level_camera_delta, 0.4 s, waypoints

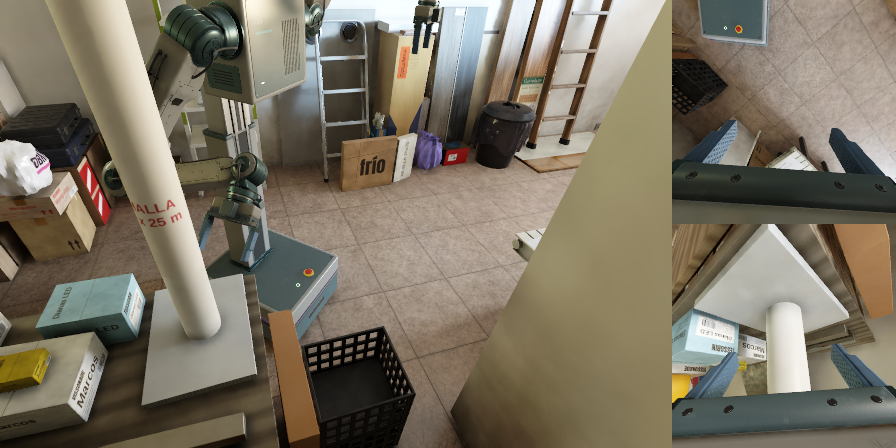R -254 553 597, -25 65 -72, 95 0 -32, 110. L 294 225 1276, 0 100 0, 48 0 88, 110. Camera 1416, 2 61 79, 100 -3 0

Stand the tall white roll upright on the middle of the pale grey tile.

R500502498499500500500 L500500500500500500500
